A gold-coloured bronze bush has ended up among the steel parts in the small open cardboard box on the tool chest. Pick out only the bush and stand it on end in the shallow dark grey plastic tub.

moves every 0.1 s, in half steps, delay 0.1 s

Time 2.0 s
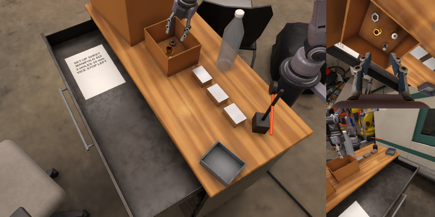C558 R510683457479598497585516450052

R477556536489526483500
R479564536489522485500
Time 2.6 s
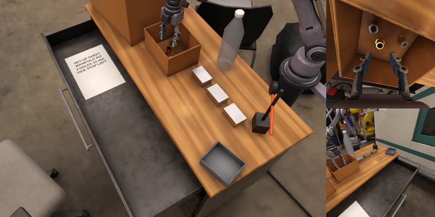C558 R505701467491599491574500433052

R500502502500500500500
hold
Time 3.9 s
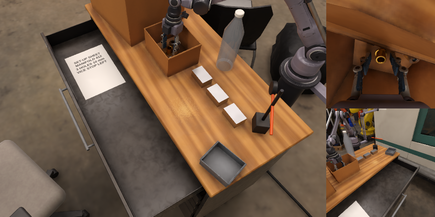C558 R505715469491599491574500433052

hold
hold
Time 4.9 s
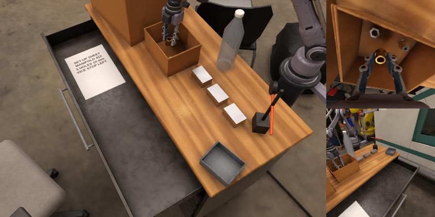C558 R506700469492599491574500433033

hold
R500496498
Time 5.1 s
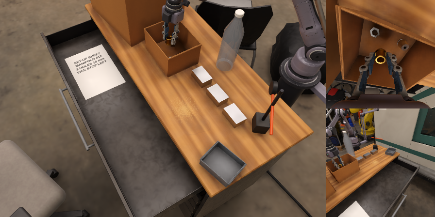C558 R505700469491599491574500433033

R499470488
R500440474
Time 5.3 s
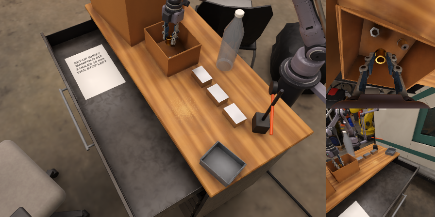C558 R505699469491599491574500433033

R502424456
R507422441
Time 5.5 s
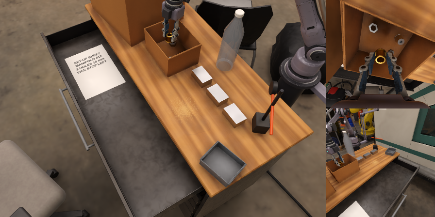C558 R506691465491599491574500433033

R514432427502500506500
R519446416505500514500
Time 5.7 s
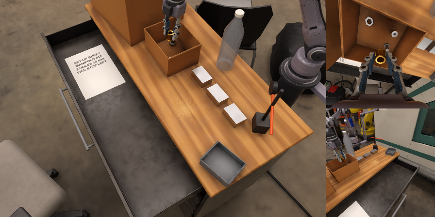C558 R506683458491599491574501433033

R523464410506502522500
R526478404504502528500
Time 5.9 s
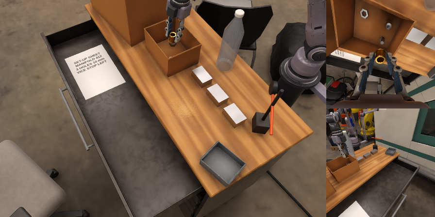C558 R509678449485599494574507433033

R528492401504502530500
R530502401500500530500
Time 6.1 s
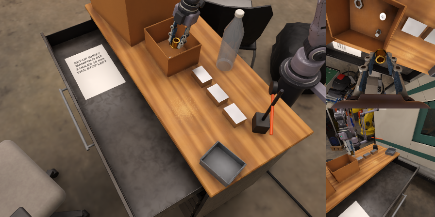C558 R512676438474596496572516432033

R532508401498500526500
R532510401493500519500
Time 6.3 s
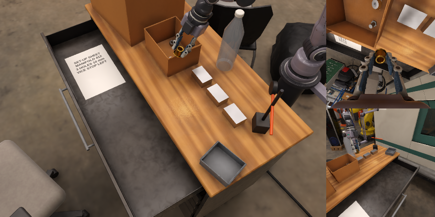C558 R515677427463593496569525432031

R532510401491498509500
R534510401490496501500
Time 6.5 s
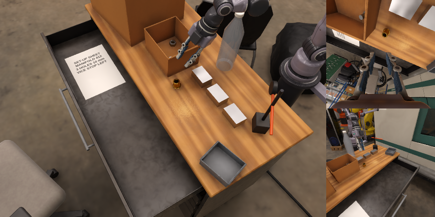C558 R518678416458590494568527432031

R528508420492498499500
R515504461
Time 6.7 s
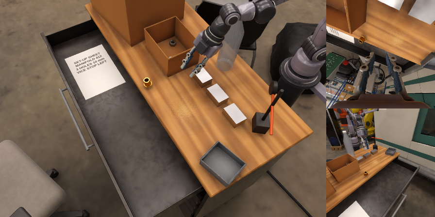C558 R522679406458590491568525432031

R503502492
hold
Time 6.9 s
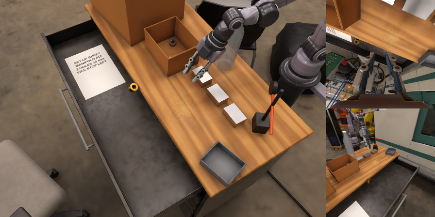C558 R523679403458590490568524431031

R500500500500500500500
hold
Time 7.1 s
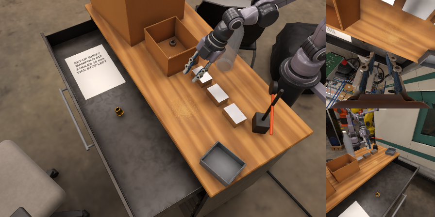C558 R523679403458590490568524431031

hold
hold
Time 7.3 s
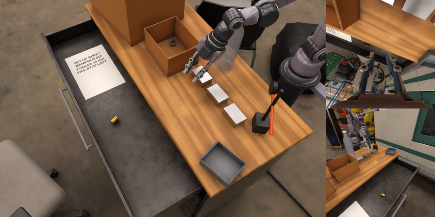C558 R523679403458590490568524431031

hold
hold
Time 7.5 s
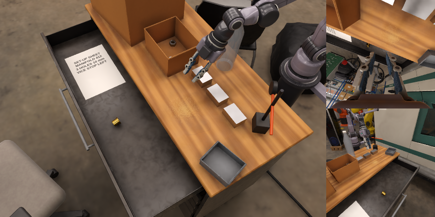C558 R523679403458590490568524431031

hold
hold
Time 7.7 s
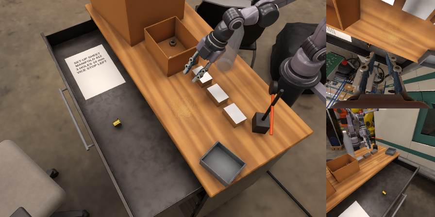C558 R523679403458590490568524431031

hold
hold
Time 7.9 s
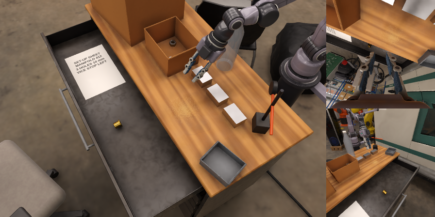C558 R523679403458590490568524431031

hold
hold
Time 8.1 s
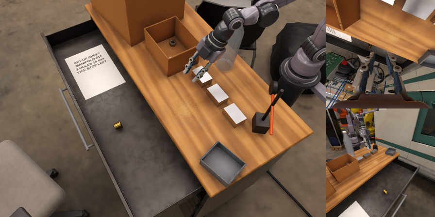C558 R523679403458590490568524431031

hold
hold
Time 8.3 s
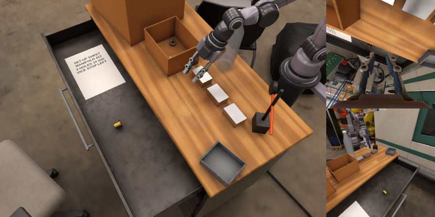C558 R523679403458590490568524431031

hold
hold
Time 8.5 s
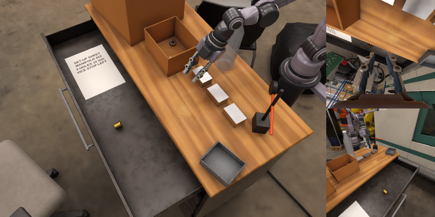C558 R523679403458590490568524431031

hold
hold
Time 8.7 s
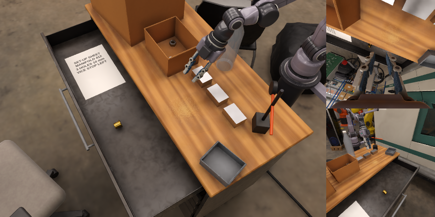C558 R523679403458590490568524431031

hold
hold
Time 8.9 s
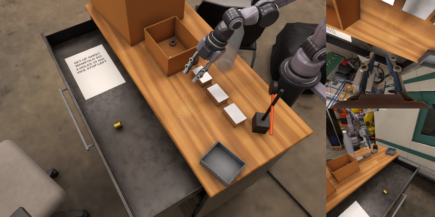C558 R523679403458590490568524431031

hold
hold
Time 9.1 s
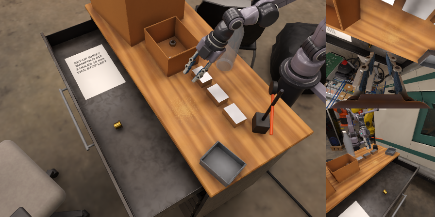C558 R523679403458590490568524431031

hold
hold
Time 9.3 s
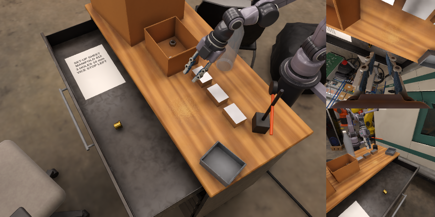C558 R523679403458590490568524431031

hold
R472502496496508500521
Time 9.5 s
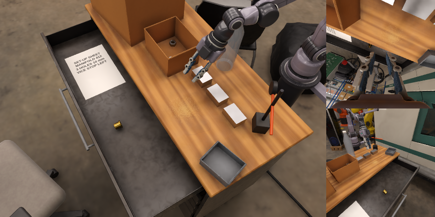C558 R523679403458590490568524431031

R439506491490520499500
R423510488478542496500
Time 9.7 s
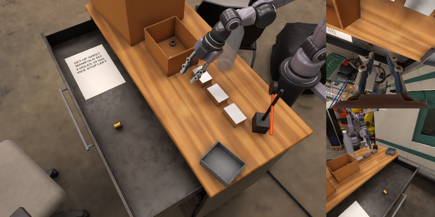C558 R519680402457590490565523428044

R419512486467564493500
R427512488461576493500
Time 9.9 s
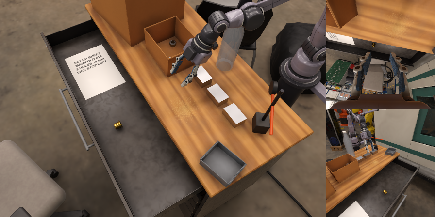C558 R510681401457590489551514415052

R435514491459580493500
R439518493459580493500
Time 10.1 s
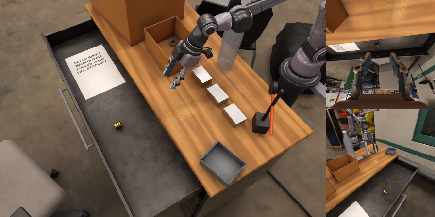C558 R502682400457589488524499403052

R439520493457580491500
R443520490457578491500
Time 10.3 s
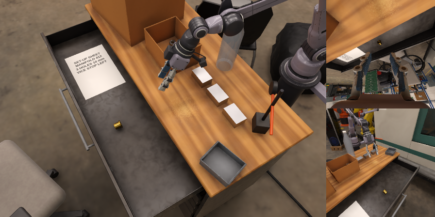C558 R496684399456589488494484402052

R443522490457578491500
R443526490457578491500
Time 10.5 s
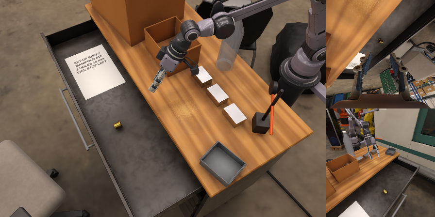C558 R489687398455588487465469412052

R445528492457578491500
R445530492455578490500
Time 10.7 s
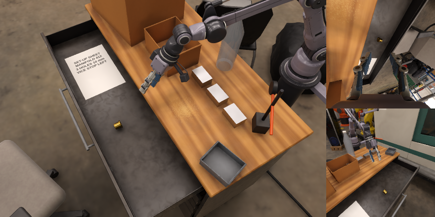C558 R483690397454588486440458432052

R447532494455578490500
R449534494455578490500
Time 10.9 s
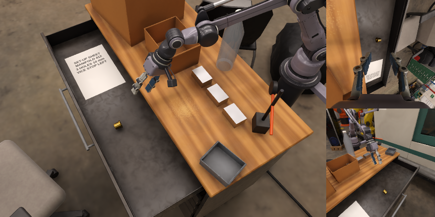C558 R477693396453587485422451460052

R451536492455576490500
R451540492455576488500
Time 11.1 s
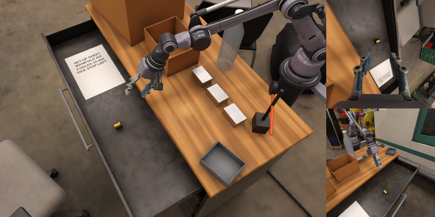C558 R472697396452586484413451492052

R453542494455576488500
R457544495455576488500
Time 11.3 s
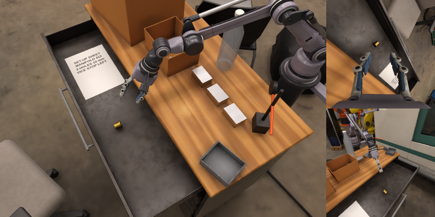C558 R466701395452586483414456525052

R459548495453576488500
R459556493453576488500
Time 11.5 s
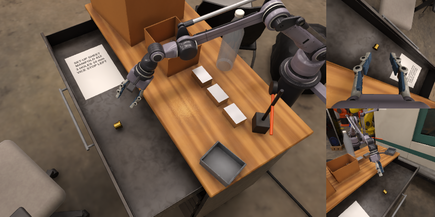C558 R462706394451585483424467556052

R457566493455572488500
R459580493465554491500
